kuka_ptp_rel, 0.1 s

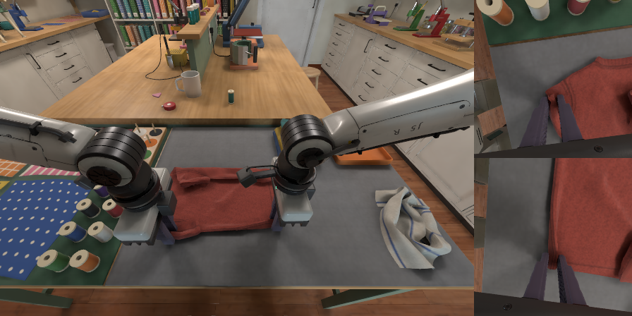R joints 111 29 -116 123 -82 68 -3, 343 -97 834, 0 0 -100, 100 1 0, 18. L joints 117 41 -123 134 96 -66 -3, 312 158 836, 0 0 -100, 100 1 0, 18. Torso joints 287. Base. Head 0 46. Camera 150 0 1258, 70 0 -72, 0 -100 0

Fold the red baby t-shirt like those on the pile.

R: PTP_REL {A1 0.04, A2 -0.03, A3 -0.03, A4 -0.01, A5 -0.24, A6 -0.04, A7 0.12}
R: GRIP(12.6)
L: PTP_REL {A1 -0.05, A2 0.06, A3 0.02, A4 -0.17, A5 0.13, A6 -0.03, A7 -0.32}
L: GRIP(12.8)
SET_base({forward -0.3, left 0.0, turn_left 0.00})
